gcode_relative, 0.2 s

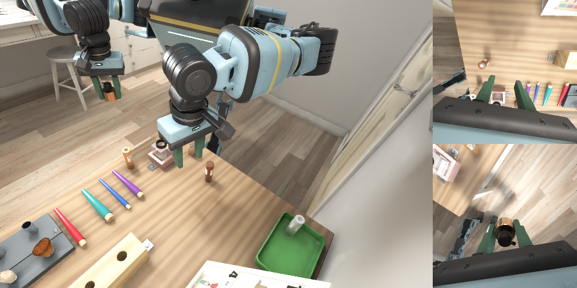R 473 -131 133, -1 -1 -100, 54 -84 0, 37. L 616 187 143, -1 0 -100, 84 -54 -1, 42. Base. Camera 915 315 520, -69 -16 -71, -32 94 10

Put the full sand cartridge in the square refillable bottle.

T1 G91 G1 X0.0 Y0.0 Z0.0 A0.0 B0.0 C0.0 S28.0
T2 G91 G1 X-2.3 Y-45.6 Z-0.4
